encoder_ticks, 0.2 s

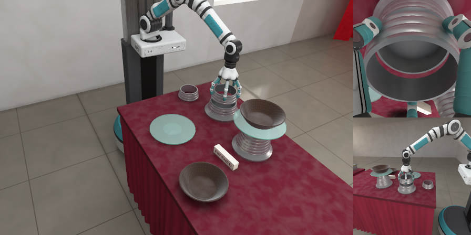R joints -19 43 79 -8 55 24, 687 183 134, 10 -8 -99, 99 -2 10, 131, tips 0 -74 148, 70 -23 148, 43 59 148, -43 60 149, -69 -23 148. Torso joints 625. Base. Camera 1663 -649 945, -68 37 -63, 45 89 5
1837,2536,2943,1962,2672,2323,131,0,-74,148,70,-23,148,43,59,148,-43,60,149,-69,-23,148,625,0,0,2048

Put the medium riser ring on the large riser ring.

1837,2537,2942,1963,2668,2324,117,0,-40,146,19,-5,140,12,16,139,-12,17,141,-19,-4,140,625,0,0,2048
